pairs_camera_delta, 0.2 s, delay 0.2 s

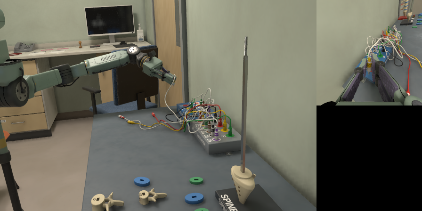R 61 -126 1372, 74 52 -43, -67 50 -55, 11. Base. Camera 1221, -6 -95 -30

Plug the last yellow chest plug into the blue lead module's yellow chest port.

position x=+52 y=+4 z=-16 rotation rx=-9.4 ry=-11.5 rz=-9.3 grip=-11 | base forward=+0 left=+0 turn_left=+0.0
